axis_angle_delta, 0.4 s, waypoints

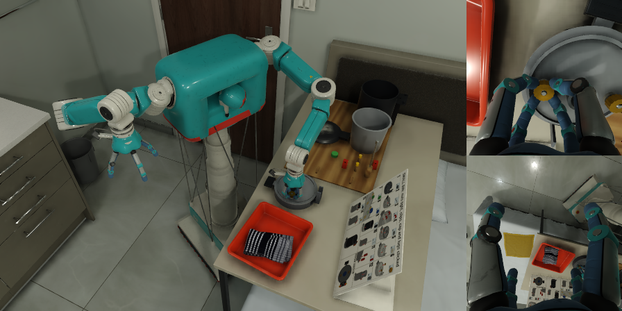R 320 -494 450, 0 0 -100, 0 100 0, 126, tips 0 -73 123, 72 0 123, 0 72 123, -72 0 123. L 472 47 59, 0 0 -100, -100 7 0, 22, tips 0 18 123, 19 0 123, 0 -17 123, -16 0 123. Base. Camera 1149 -697 1239, -59 40 -70, 59 81 -3

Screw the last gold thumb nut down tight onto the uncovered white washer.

right position: 0.0 0.0 0.0; index: 0.0 0.0 0.0; ring: 0.0 0.0 0.0
left position: 0.0 -0.2 0.1; rotation: 0.00 0.00 -1.00 50.3; gripper: 0.6; thumb: 0.0 -1.7 -0.9; index: -2.3 0.1 -1.3; middle: 0.0 2.0 -1.2; ring: 2.1 0.1 -1.3
base: 0.0 0.0 0.0
